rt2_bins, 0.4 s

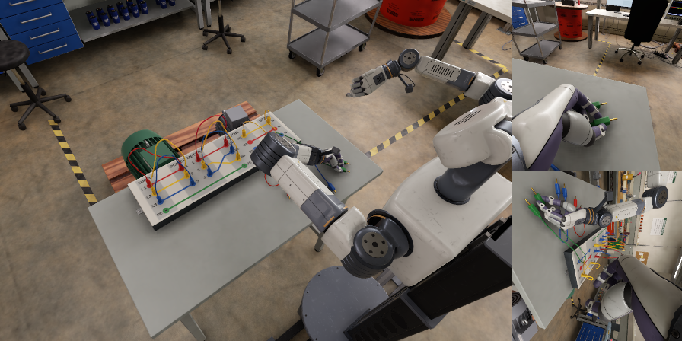R 574 -303 225, 69 21 -70, -28 96 1, 13, tips 15 27 124, 15 67 125, 7 44 74, -10 40 66, -21 39 59. L 411 -151 14, -55 -34 -76, -53 85 0, 1, tips 16 -35 124, 16 -59 125, 7 -43 71, -10 -40 63, -21 -40 56. Base. Camera 6 601 1043, 47 -36 -81, -58 -81 2

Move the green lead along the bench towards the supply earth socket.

0 128 128 128 128 128 128 221 128 128 128 128 128 128 128 128 128 128 128 128 128 128 128 128 132 157 128 128 128 255 128 128 128 128 127 128 128 128 126 128 128 126 128 128 126 128 128 128
